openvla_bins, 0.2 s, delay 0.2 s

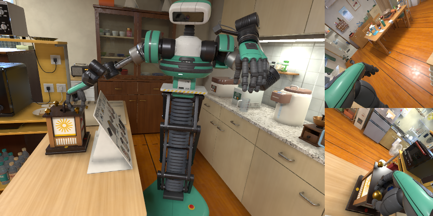R -407 4 866, -6 95 32, -100 -5 -3, 19, tips 15 29 124, 23 63 125, 6 64 125, -10 43 56, -22 41 51. L 256 -78 593, -6 95 32, 10 -31 95, 96, tips 15 12 123, 21 -106 124, 4 -106 125, -13 -107 122, -28 -104 102. Base. Camera 1367, 6 -95 -32

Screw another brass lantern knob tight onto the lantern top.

128 129 128 132 83 110 58 128 125 128 128 130 128 128 130 128 128 128 128 128 128 128 128 128 128 128 128 128 255 128 128 128 128 128 128 128 128 128 128 128 128 128 128 128 128 128 128
